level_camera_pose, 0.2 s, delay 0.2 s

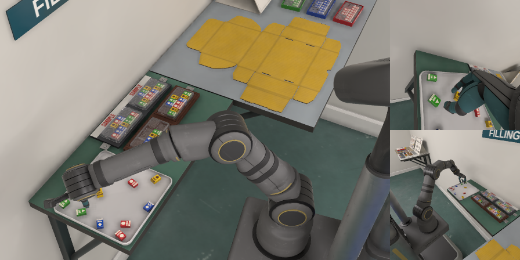R -260 988 716, 0 100 -2, -21 2 98, 13, tips 12 21 104, 13 57 105, 5 36 62. Base. Camera 1829, 1 72 69, 100 -1 0
R435747429500600498479502598013t500500500i500500500m500500500 B500500500

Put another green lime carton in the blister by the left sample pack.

R432749424500600500474500596014m500501500
